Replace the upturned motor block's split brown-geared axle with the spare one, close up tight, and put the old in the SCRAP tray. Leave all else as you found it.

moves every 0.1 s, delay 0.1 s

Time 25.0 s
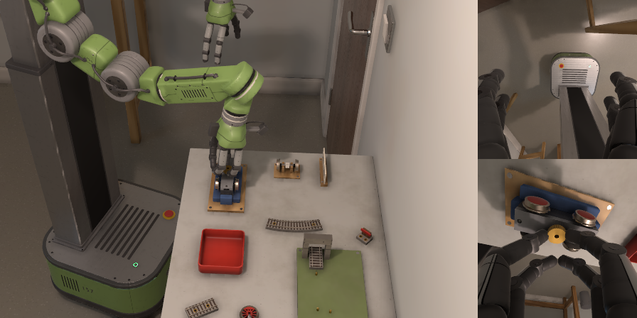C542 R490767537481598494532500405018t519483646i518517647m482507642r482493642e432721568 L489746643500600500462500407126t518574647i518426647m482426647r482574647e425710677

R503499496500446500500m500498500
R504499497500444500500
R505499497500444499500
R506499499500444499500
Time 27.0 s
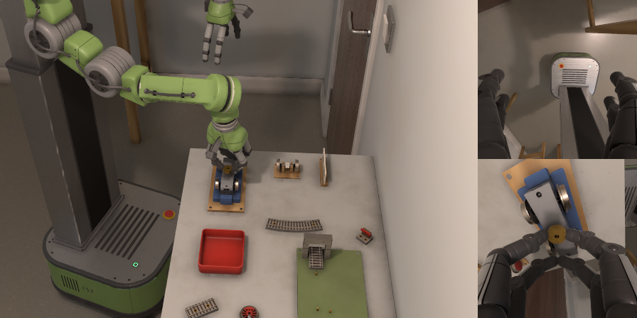C542 R496767542506598520405499532018t519483647i518517647m482507643r482494643e425716566 L489746643500600500462500407126t518574647i518426647m482426647r482574647e425710677

R493499500500444499500
R493500498500443500500
R493500497500443500500
R494499496500444500500
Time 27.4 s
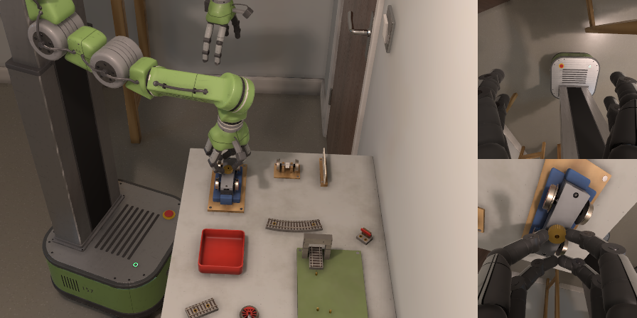C542 R492767542490598518412500452018t519483647i518517647m482507643r482494643e430707565 L489746643500600500462500407126t518574647i518426647m482426647r482574647e425710677

R495499495500444500500
R497500495500449500500
R498500495500455500500
R498499496500467500500
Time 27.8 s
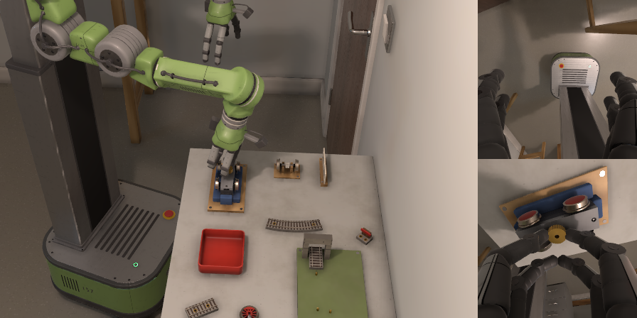C542 R490767540480598505474500404018t519483647i518517647m482507643r482494643e432701567 L489746643500600500462500407126t518574647i518426647m482426647r482574647e425710677

R499500498500478500500
R500500499500489500500
hold
hold
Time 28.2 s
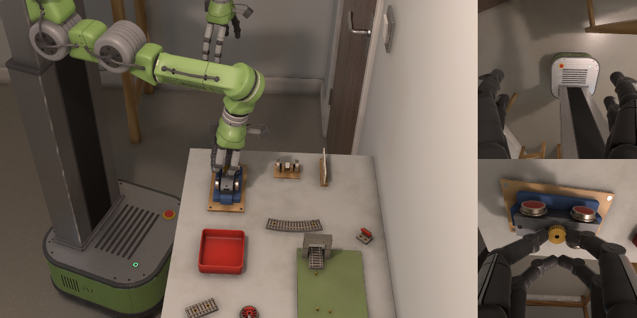C542 R490767538479598498509500400018t519483647i518517647m482507643r482494643e432700568 L489746643500600500462500407126t518574647i518426647m482426647r482574647e425710677

R499499501500508499500t500507497i501488496r500501499
R499499502500516499500t500503499i500496499m500499500r500501500
R499499504500527500500t500499500i500501500m500501500r500499500
R500498505500538500500t500499500m500502500r500499500
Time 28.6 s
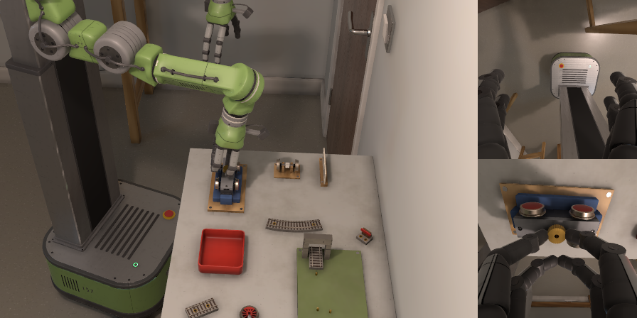C542 R490767538480598500498500400019t519482647i518517647m482507643r482493643e431700568 L489746643500600500462500407126t518574647i518426647m482426647r482574647e425710677

R502499506500548500500t500498500i500502500m500502500r500498500
R503499506500554500500t500498500i500502500m500503500r500497500
R503499505500556500500t500495500i500505499m500508501r500491501
R503499504500556500500t500497500m500511502r500488502
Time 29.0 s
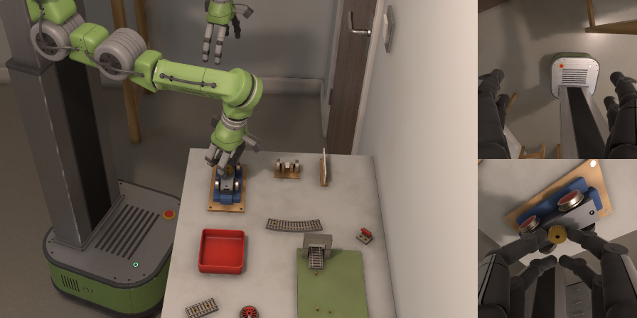C542 R491767541484598513437500422024t519480647i518520648m482509643r482491643e431704566 L489746643500600500462500407126t518574647i518426647m482426647r482574647e425710677

R505499503500556500500m500510503r500489503
R506500502500556500500i500501500m500507502r500493502
R506500501500556500500m500504501r500496501
R505500500500557500500m500503501
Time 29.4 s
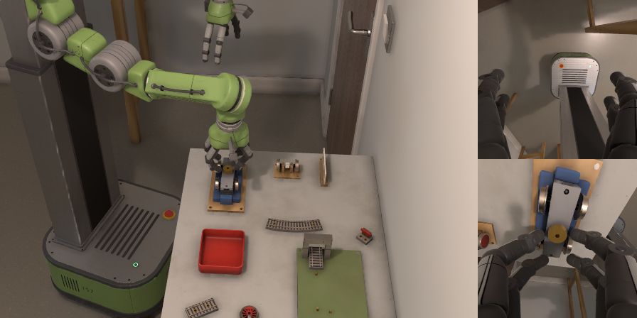C542 R494767542498598520400500493031t519477647i518524647m482521646r482479646e427713565 L489746643500600500462500407126t518574647i518426647m482426647r482574647e425710677

R505499498500557500500
R505499496500556500500r500499500
R503500496500556500500
R503500495500557500500
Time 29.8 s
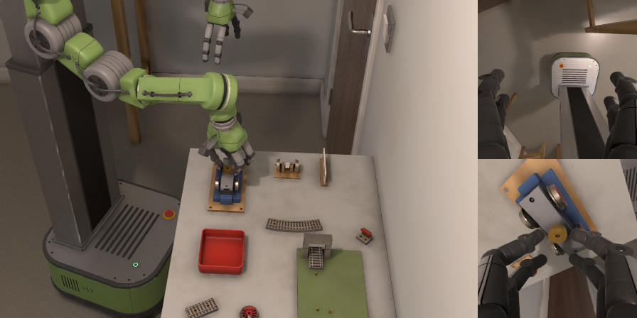C542 R497767541514598515428500569031t519477647i518524647m482523647r482477646e422721567 L489746643500600500462500407126t518574647i518426647m482426647r482574647e425710677

R502499494500557500500
R500499494500557500500
R498500494500557500500
R498500494499556500500
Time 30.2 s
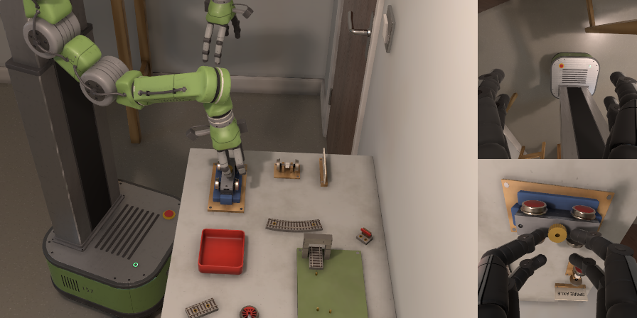C542 R498767538520598500503499600031t519477647i518524647m482523647r482477646e419726571 L489746643500600500462500407126t518574647i518426647m482426647r482574647e425710677

R496499494500556500500
R495499496500557500500
R494499497500557500500
R494499498500556500500
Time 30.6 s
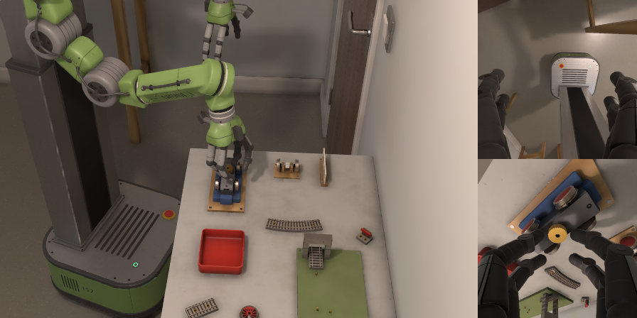C542 R497767535514598485576500566031t519477647i518524647m482523647r482477646e420728572 L489746643500600500462500407126t518574647i518426647m482426647r482574647e425710677

R493499498500556500500
R493499500500556500500
R492500502500556500500
R493500503500557500500
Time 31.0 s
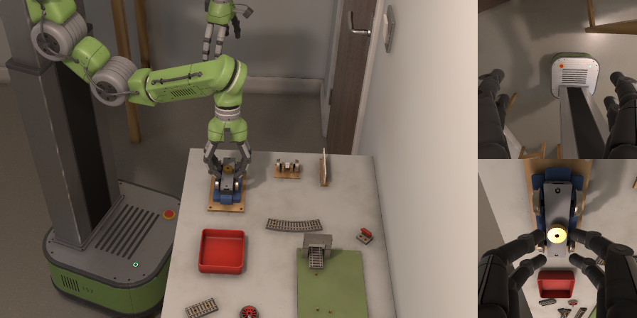C542 R494767534498598480599500489031t519477647i518524647m482523647r482477646e425727572 L489746643500600500462500407126t518574647i518426647m482426647r482574647e425710677

R494499504500557500500
R495499504500555500500
R495500505500550500500
R496500505500544500500
